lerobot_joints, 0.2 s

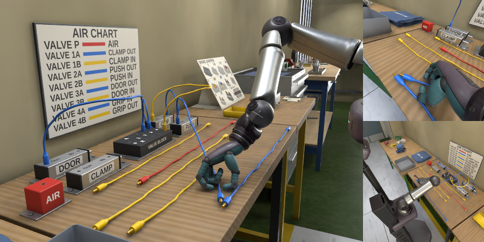R joints 5 72 55 108 34 -29 -47, 432 396 -2, -20 44 -88, 91 41 0, 10, tips 18 29 106, 18 65 108, 6 43 74, -10 40 67, -22 39 60. Torso joints 718. Base. Camera 167 1091 366, 45 -86 -24, -89 -46 -2
{"j1.pos": 5.0, "j2.pos": 72.2, "j3.pos": 54.7, "j4.pos": 107.8, "j5.pos": 33.8, "j6.pos": -28.6, "j7.pos": -47.0, "grip.pos": 10, "thumb_x.pos": 17.7, "thumb_y.pos": 29.1, "thumb_z.pos": 106.2, "index_x.pos": 18.0, "index_y.pos": 65.0, "index_z.pos": 107.6, "middle_x.pos": 6.2, "middle_y.pos": 43.3, "middle_z.pos": 74.2, "ring_x.pos": -9.8, "ring_y.pos": 40.1, "ring_z.pos": 66.5, "little_x.pos": -21.5, "little_y.pos": 39.0, "little_z.pos": 60.0, "t1.pos": 717.9, "forward.pos": 0.0, "left.pos": 0.0, "turn_left.pos": 0.0}

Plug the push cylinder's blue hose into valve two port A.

{"j1.pos": 5.0, "j2.pos": 72.3, "j3.pos": 54.7, "j4.pos": 107.8, "j5.pos": 33.7, "j6.pos": -28.6, "j7.pos": -47.0, "grip.pos": 9, "thumb_x.pos": 17.6, "thumb_y.pos": 31.5, "thumb_z.pos": 106.3, "index_x.pos": 18.0, "index_y.pos": 62.6, "index_z.pos": 107.6, "middle_x.pos": 6.2, "middle_y.pos": 43.3, "middle_z.pos": 74.3, "ring_x.pos": -9.8, "ring_y.pos": 40.1, "ring_z.pos": 65.6, "little_x.pos": -21.3, "little_y.pos": 39.0, "little_z.pos": 60.1, "t1.pos": 717.9, "forward.pos": 0.2, "left.pos": 0.1, "turn_left.pos": 0.0}
